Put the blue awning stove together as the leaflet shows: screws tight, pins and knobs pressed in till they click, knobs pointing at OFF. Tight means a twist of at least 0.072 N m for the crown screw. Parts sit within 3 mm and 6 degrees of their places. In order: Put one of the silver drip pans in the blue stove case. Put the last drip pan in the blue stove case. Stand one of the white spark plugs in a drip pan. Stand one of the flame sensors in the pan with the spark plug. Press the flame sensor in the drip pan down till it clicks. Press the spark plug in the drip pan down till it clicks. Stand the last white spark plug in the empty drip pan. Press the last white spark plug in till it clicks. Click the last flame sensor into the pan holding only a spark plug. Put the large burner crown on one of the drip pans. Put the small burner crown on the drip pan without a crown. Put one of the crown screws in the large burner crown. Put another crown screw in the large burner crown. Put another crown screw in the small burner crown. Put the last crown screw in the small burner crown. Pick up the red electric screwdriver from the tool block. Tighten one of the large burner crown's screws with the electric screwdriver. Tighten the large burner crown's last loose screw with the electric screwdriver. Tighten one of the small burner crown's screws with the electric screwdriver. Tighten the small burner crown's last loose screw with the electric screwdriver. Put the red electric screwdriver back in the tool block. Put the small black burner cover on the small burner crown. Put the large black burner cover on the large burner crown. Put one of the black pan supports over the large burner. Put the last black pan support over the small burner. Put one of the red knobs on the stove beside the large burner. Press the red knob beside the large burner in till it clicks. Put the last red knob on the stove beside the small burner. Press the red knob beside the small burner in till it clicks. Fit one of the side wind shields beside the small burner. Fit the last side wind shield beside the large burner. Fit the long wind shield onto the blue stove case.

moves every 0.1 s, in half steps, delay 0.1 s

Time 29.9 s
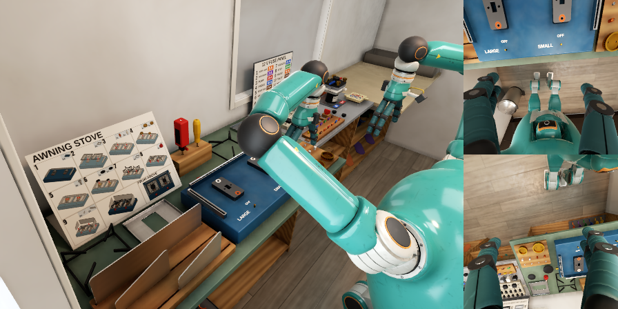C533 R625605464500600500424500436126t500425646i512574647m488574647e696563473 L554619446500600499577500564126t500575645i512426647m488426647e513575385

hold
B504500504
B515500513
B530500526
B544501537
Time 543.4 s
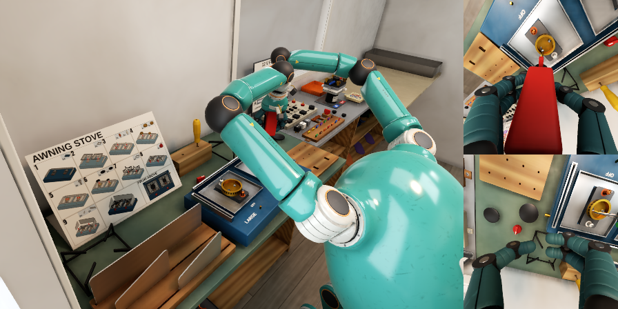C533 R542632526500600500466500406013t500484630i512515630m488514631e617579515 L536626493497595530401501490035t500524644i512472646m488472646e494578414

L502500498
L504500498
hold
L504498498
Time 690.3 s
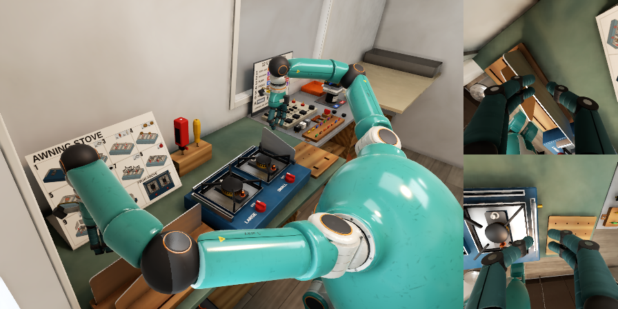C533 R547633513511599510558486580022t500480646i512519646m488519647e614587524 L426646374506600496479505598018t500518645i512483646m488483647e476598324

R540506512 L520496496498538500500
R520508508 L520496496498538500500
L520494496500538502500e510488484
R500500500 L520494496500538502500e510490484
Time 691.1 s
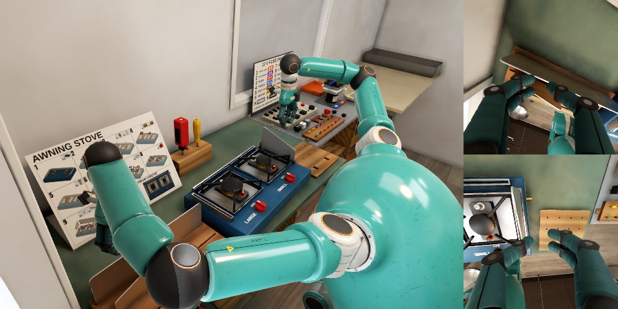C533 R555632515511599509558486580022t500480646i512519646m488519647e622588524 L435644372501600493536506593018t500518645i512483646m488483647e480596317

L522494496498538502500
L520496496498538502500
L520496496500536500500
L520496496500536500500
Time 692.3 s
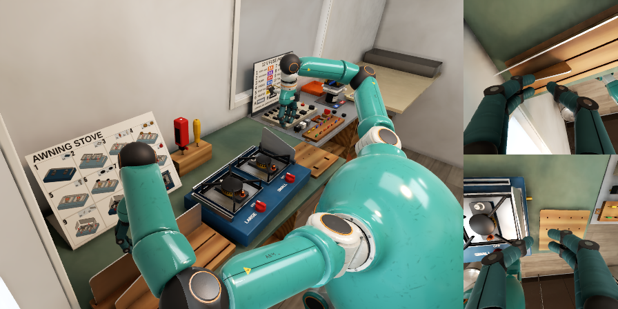C533 R555632515511599509558486580022t500480646i512519646m488519647e622588524 L449641369492600495594509532018t500518645i512483646m488483647e487595306

L520494496500538502500
L520496496500538500500
L520496496502538500500
L520496494502536502500
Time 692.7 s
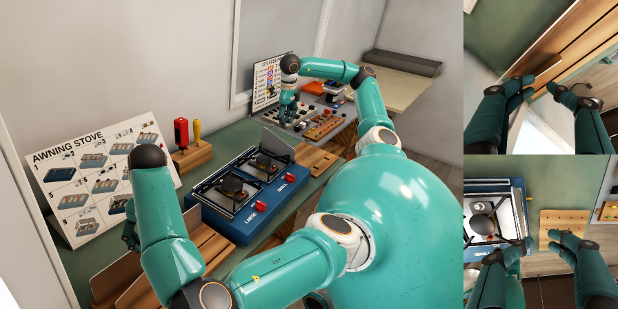C533 R555632515511599509558486580022t500480646i512519646m488519647e622588524 L453640368490600498599510504018t500518645i512483646m488483647e490595302

L520496494500536502500
L520494494500538500500
L520494496500538500500
L520496494502538500500
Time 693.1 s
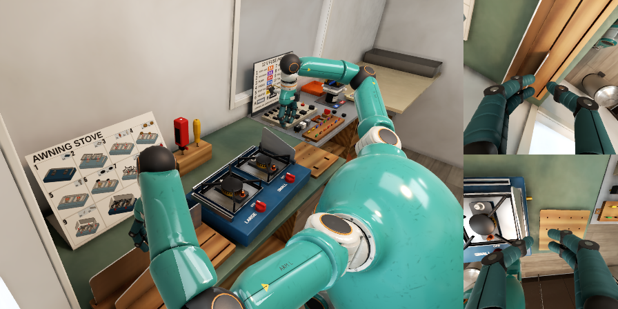C533 R555632515511599509558486580022t500480646i512519646m488519647e622588524 L458639367489599502597511476018t500518645i512483646m488483647e494595298

L520496494502538500500
L520496494500536502500
L520496496500536502500
L516496496502532500500
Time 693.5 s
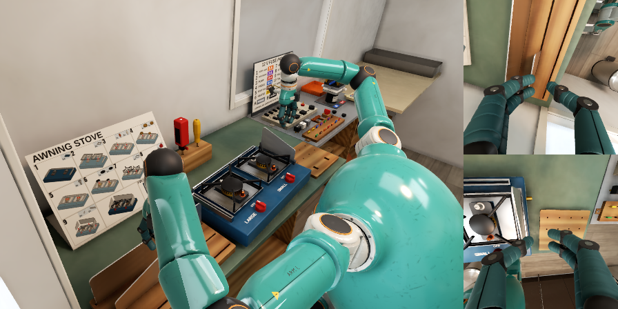C533 R555632515511599509558486580022t500480646i512519646m488519647e622588524 L462638366490599506586512450018t500518645i512483646m488483647e498595294

L512496496502526500500
L508498498500514500500
hold
hold
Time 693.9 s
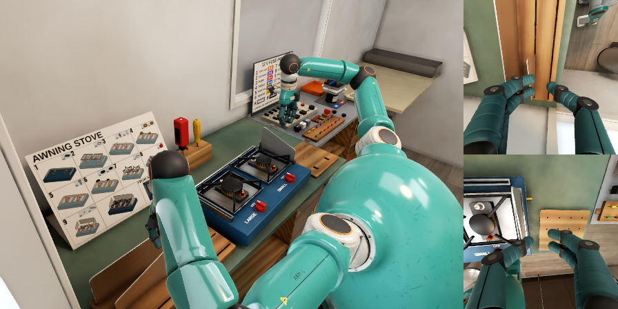C533 R555632515511599509558486580022t500480646i512519646m488519647e622588524 L465637365491599509574513434018t500518645i512483646m488483647e500595292

hold
hold
L484516498
L468534496
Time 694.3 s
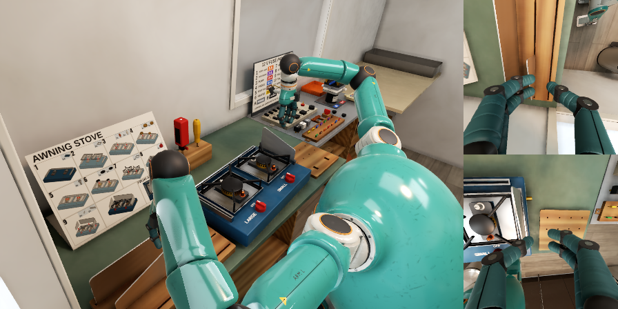C533 R555632515511599509558486580022t500480646i512519646m488519647e622588524 L465638365491599508574513434018t500518645i512483646m488483647e500595292

L456548494
L450554492
L454552494
L464548496
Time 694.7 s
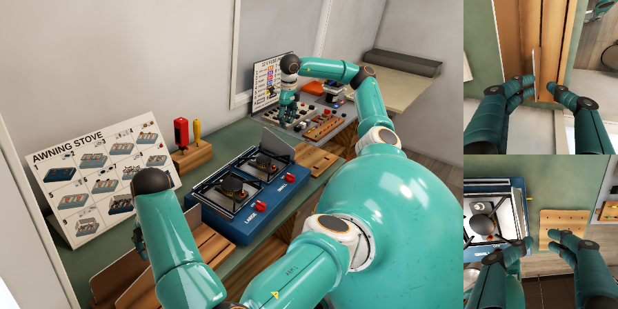C533 R555632515511599509558486580022t500480646i512519646m488519647e622588524 L454650363491599508575512435018t500518645i512483646m488483647e498596294

L476544500
L488542502
L494540502
L498536502
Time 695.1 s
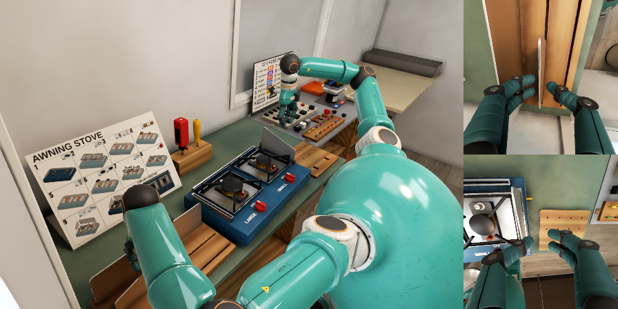C533 R555632515511599509558486580022t500480646i512519646m488519647e622588524 L450658364491599508575512435018t500518645i512483646m488483647e496597295

L500520502
hold
L500500500
hold
Lt500496500i500504500m500505500
Lt500495500m500506500
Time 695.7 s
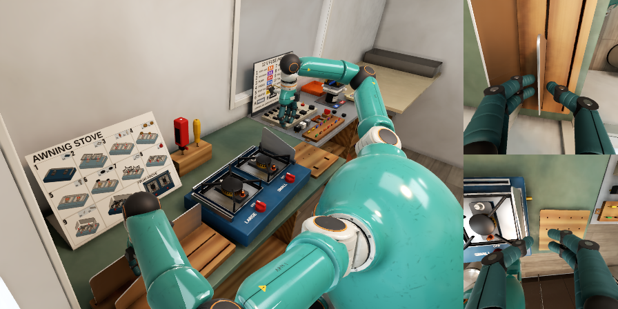C533 R555632515511599509558486580022t500480646i512519646m488519647e622588524 L450662364491599508575512435018t500518645i512483646m488483647e496597295

Li500505500
Lt500495500i500505500m500506499
Lt500495500i500505500m500506500
Lt500495500i500505500m500505500
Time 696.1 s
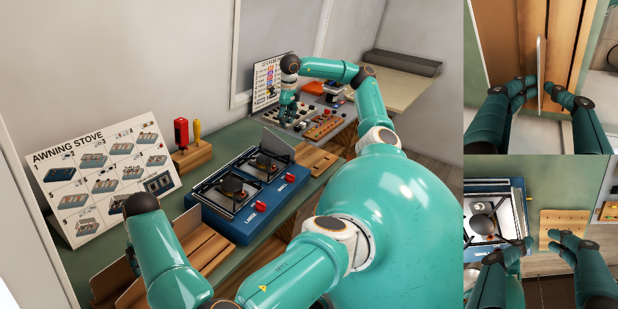C533 R555632515511599509558486580022t500480646i512519646m488519647e622588524 L450662364491599508575512435007t500513645i512488646m488489647e496597295

Lt500495500i500505500m500505500
Lt500501500i500505500m500501500
Lt500493497i500505498m500506497
Lt500479488i500514492m500517491
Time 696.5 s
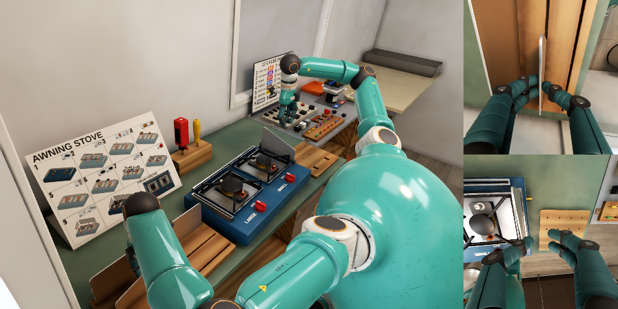C533 R555632515511599509558486580022t500480646i512519646m488519647e622588524 L450662364491599508575513435000t500510646i512492647m488492647e496597295

Lt500468478i500523486m500525485
Lt500466476i500525485m500527484
Li500525485
Lt500468478m500527484
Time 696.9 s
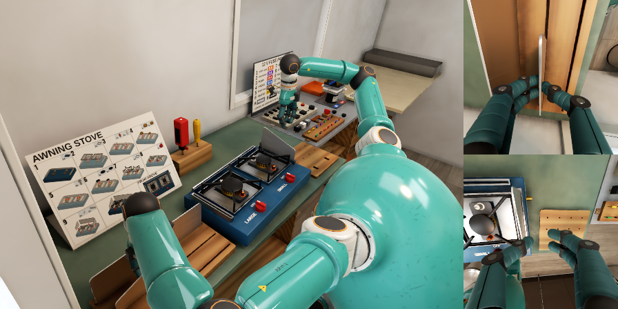C533 R555632515511599509558486580022t500480646i512519646m488519647e622588524 L450662364491599508575512435000t500507644i512494646m488494646e496597295

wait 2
L500476500
L502452504500498500500
L510436516500488500500
L518430530500476500500
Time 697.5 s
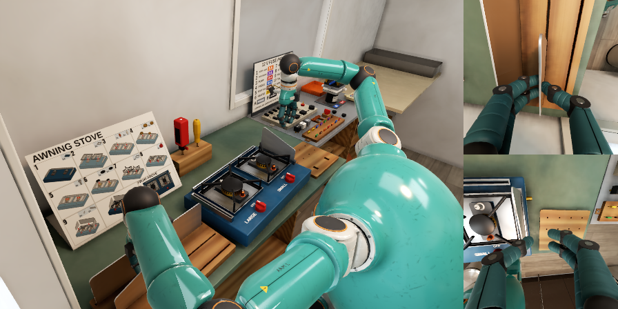C533 R555632515511599509558486580022t500480646i512519646m488519647e622588524 L450657364491599509575513435000t500507644i512494646m488494646e496597295

L524426542500468500500
L526424548500464500500
L528422550500462500500
L528422548500462498500
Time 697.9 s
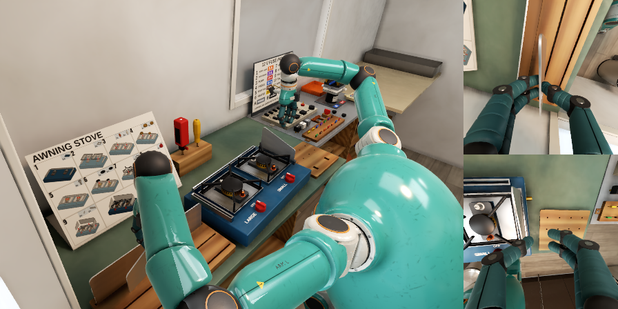C533 R555632515511599509558486580022t500480646i512519646m488519647e622588524 L456638374488599506589513456000t500507644i512494646m488494646e489595303

L528422548500462498500
L528422550500460500500e468476562
L530430554500460500500e472470568
L532438558500462500500
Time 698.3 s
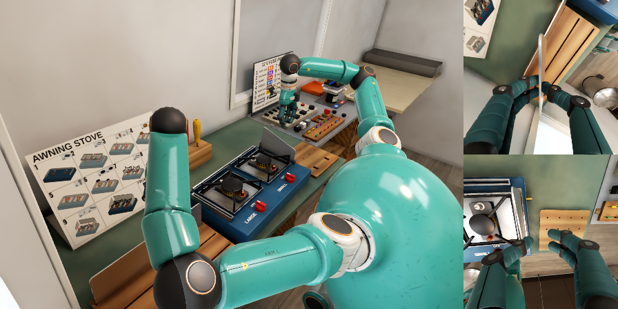C533 R555632515511599509558486580022t500480646i512519646m488519647e622588524 L461623383488599503597513481000t500507644i512494646m488494646e483593313

L534450562500462500500e480468572
L538464568500462498500e492454570
L542478574500462498500e500450568
L544488578500462500500e498462572
